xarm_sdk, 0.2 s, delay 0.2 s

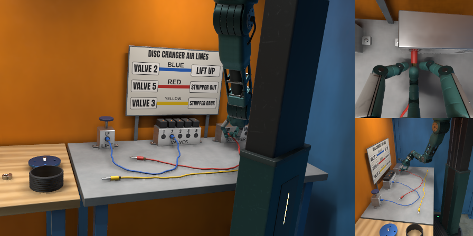R 306 -445 897, 36 -26 -90, -79 -60 -14, 20, tips 0 -22 152, 19 11 153, 10 -6 134. Base. Camera -529 927 1356, 63 -74 -24, -74 -66 8
arm.set_servo_cartesian([305.9, -444.9, 896.7, -171.1, -24.7, -56.7])
arm.set_gripper_position(117)
arm.move_thumb(0.0, -21.7, 152.1)
arm.move_index(19.4, 11.2, 152.5)
arm.move_middle(9.7, -5.6, 134.1)
base.move(0.0, 0.0, 0.0)

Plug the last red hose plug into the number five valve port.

arm.set_servo_cartesian([307.1, -412.8, 917.2, -171.7, -25.0, -53.5])
arm.set_gripper_position(115)
arm.move_thumb(0.0, -22.2, 152.0)
arm.move_index(19.6, 11.0, 152.9)
arm.move_middle(9.4, -5.9, 134.1)
base.move(0.1, 0.0, 0.0)
